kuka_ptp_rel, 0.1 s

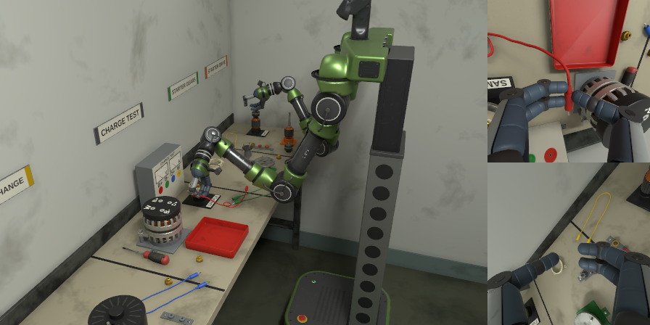R joints 25 9 133 49 -78 117, 581 -329 258, 71 -7 -70, -52 -72 -46, 25, tips 0 -22 130, 12 21 131, -12 21 131. L joints 1 17 108 -59 -106 -125, 533 360 124, -2 27 -96, 8 96 27, 5, tips 0 12 127, 12 -9 130, -12 -11 130. Torso joints 619. Base. Camera -120 1607 964, 32 -84 -44, -94 -35 -2

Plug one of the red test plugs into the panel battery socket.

R: GRIP(25.5)
L: PTP_REL {A1 -0.91, A2 3.50, A3 -5.92, A4 0.20, A5 0.60, A6 2.56}
L: GRIP(0.0)
